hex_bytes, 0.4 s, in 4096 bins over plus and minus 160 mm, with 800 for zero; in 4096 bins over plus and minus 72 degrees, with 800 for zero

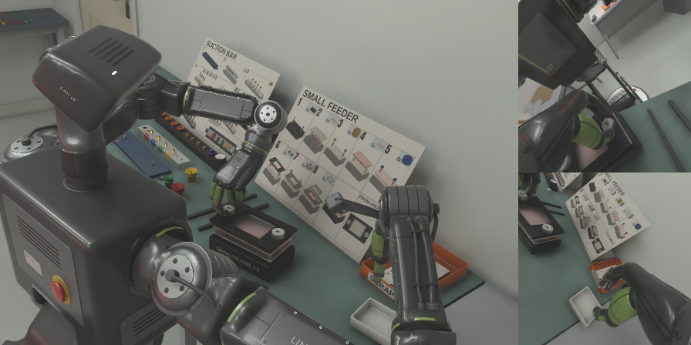R 244 597 716, 0 100 1, 29 -1 96, 40, tips 15 19 124, 24 74 125, 6 74 125, -10 40 66, -21 40 59. L -37 654 971, 0 100 0, 70 0 71, 20, tips 17 -29 124, 23 -63 125, 6 -64 124, -10 -43 56, -22 -42 51. Base. Camera 1563, 2 50 87, 100 -5 0

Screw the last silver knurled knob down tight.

8068017FD8008008009588008008008008008008008008008008008008008008007FF80280B8027F8714DD48088F484E80F7A48237FF7C181C800800800800800800800800800
